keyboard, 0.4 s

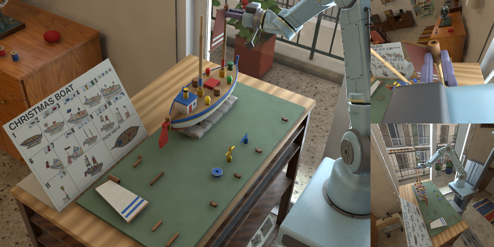R 143 682 1366, -92 1 40, 40 1 92, 15. Base. Camera 1054, 0 65 76, 100 0 0

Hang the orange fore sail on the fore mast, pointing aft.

> a1 f6 w1 x7
